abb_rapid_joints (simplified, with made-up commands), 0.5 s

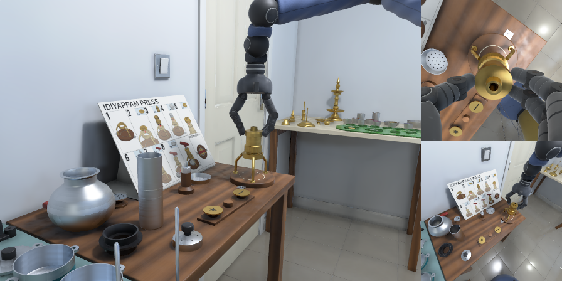R joints 131 50 -130 119 -72 19 -61, 658 -340 174, 0 1 -100, -83 -55 0, 50, tips 0 -35 176, 15 37 178, -15 37 178. Torso joints 624. Base. Camera 183 575 355, 56 -80 -21, -82 -58 1
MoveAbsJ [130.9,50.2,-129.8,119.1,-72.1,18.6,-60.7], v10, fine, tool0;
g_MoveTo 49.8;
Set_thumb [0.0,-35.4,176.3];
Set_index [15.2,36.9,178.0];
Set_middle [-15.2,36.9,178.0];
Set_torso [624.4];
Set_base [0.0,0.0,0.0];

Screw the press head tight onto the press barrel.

MoveAbsJ [128.9,51.1,-127.1,118.8,-74.2,17.8,-8.1], v30, fine, tool0;
g_MoveTo 34.7;
Set_thumb [0.0,-19.6,172.4];
Set_index [15.2,23.3,175.2];
Set_middle [-15.2,22.2,175.3];
Set_torso [625.4];
